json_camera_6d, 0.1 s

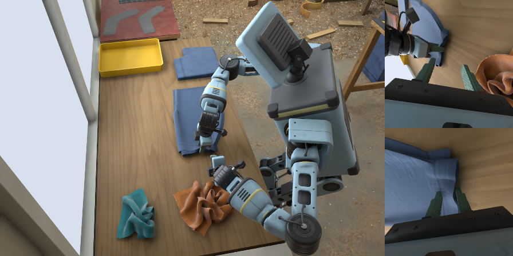R 41 92 1479, -13 61 78, 16 79 -59, 32. L 92 155 1298, -14 -11 98, 13 98 13, 60. Base. Camera 1198, 0 -66 -75
{"right": {"position": [0.041, 0.092, 1.479], "rotation": [0.978, -0.049, 0.205, 0.163, 0.790, -0.590], "gripper": 0.032}, "left": {"position": [0.092, 0.155, 1.298], "rotation": [0.982, -0.143, 0.127, 0.126, 0.984, 0.129], "gripper": 0.060}, "base": [0.000, 0.000, 0.000]}

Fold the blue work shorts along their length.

{"right": {"position": [0.044, 0.099, 1.470], "rotation": [0.985, -0.084, 0.153, 0.160, 0.790, -0.592], "gripper": 0.052}, "left": {"position": [0.092, 0.156, 1.298], "rotation": [0.982, -0.143, 0.127, 0.126, 0.984, 0.129], "gripper": 0.060}, "base": [0.000, 0.000, 0.000]}
